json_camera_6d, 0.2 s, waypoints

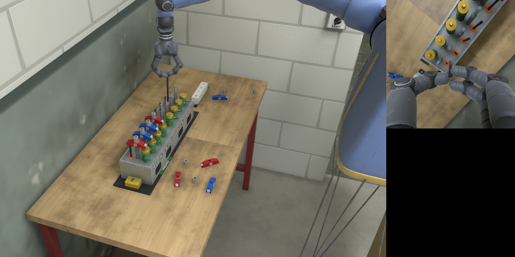R -121 -246 1865, -1 84 54, -97 13 -22, 0, tips 0 -13 158, 15 10 160, -15 8 159. Base. Camera 1162, 0 -80 -60
{"arm": {"position": [-0.121, -0.246, 1.865], "rotation": [0.257, 0.524, -0.812, -0.966, 0.134, -0.219], "gripper": 0.000, "thumb": [0.000, -0.013, 0.158], "index": [0.015, 0.010, 0.160], "middle": [-0.015, 0.008, 0.159]}, "base": [0.000, 0.000, 0.000]}

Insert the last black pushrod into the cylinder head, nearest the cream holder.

{"arm": {"position": [-0.117, -0.250, 1.880], "rotation": [0.257, 0.514, -0.819, -0.966, 0.143, -0.213], "gripper": 0.000, "thumb": [0.000, -0.011, 0.157], "index": [0.015, 0.007, 0.159], "middle": [-0.015, 0.008, 0.159]}, "base": [0.000, 0.000, 0.000]}
